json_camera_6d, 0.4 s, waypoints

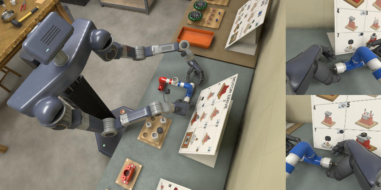R 260 43 1123, 41 -24 88, 90 28 -34, 47, tips 15 15 124, 24 78 125, 6 77 125, -10 40 66, -22 39 60. L 323 -84 1182, -15 92 37, -90 -28 33, 47, tips 15 -16 124, 24 -78 125, 7 -78 125, -10 -40 66, -21 -39 60. Base. Camera 1072, -16 -47 -87
{"right": {"position": [0.260, 0.043, 1.123], "rotation": [0.165, -0.929, -0.331, 0.899, 0.280, -0.337], "gripper": 0.047, "thumb": [0.015, 0.015, 0.124], "index": [0.024, 0.078, 0.125], "middle": [0.006, 0.077, 0.125], "ring": [-0.010, 0.040, 0.066], "little": [-0.022, 0.039, 0.060]}, "left": {"position": [0.323, -0.084, 1.182], "rotation": [-0.409, 0.279, -0.869, -0.900, -0.282, 0.333], "gripper": 0.047, "thumb": [0.015, -0.016, 0.124], "index": [0.024, -0.078, 0.125], "middle": [0.007, -0.078, 0.125], "ring": [-0.010, -0.040, 0.066], "little": [-0.021, -0.039, 0.060]}, "base": [0.000, 0.000, 0.000]}

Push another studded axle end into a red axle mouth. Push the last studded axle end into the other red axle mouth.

{"right": {"position": [0.199, 0.054, 1.059], "rotation": [-0.137, -0.989, -0.052, 0.901, -0.102, -0.422], "gripper": 0.048, "thumb": [0.015, 0.015, 0.124], "index": [0.024, 0.077, 0.125], "middle": [0.006, 0.078, 0.125], "ring": [-0.010, 0.040, 0.066], "little": [-0.021, 0.039, 0.060]}, "left": {"position": [0.300, -0.109, 1.108], "rotation": [-0.691, 0.314, -0.651, -0.716, -0.427, 0.553], "gripper": 0.047, "thumb": [0.015, -0.016, 0.124], "index": [0.024, -0.077, 0.125], "middle": [0.007, -0.078, 0.125], "ring": [-0.010, -0.040, 0.066], "little": [-0.021, -0.039, 0.059]}, "base": [0.000, 0.000, 0.000]}
